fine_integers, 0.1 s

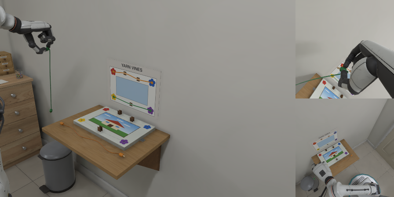R 538 396 456, 48 1 -88, 87 17 47, 2, tips 25 49 155, 26 81 157, 9 64 90, -14 61 80, -31 59 73. Base. Camera -66 -666 690, 75 54 -39, 60 -80 4
53763,39642,45640,17559,20893,4543,178,2464,4927,15456,2601,8054,15687,912,6417,8963,-1399,6092,8042,-3116,5913,7254,0,0,0

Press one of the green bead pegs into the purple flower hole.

53735,39546,45714,17565,20887,4560,0,2531,5395,15258,2671,7605,15484,913,6415,8975,-1412,6104,8055,-3048,5881,7297,-1,9,0
